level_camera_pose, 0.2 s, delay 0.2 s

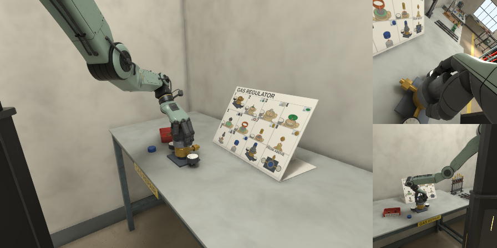R -40 343 848, 1 100 0, 54 0 -84, 66, tips 11 13 148, 33 98 150, 9 99 150, -13 52 68. Base. Camera 1235, -2 31 95, 100 6 0
R490586462501600500554500416066t500500500i500500500m500500500r500500500 B500500500

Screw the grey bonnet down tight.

R490586462500600500533500406051t519543491i495477497m498477495
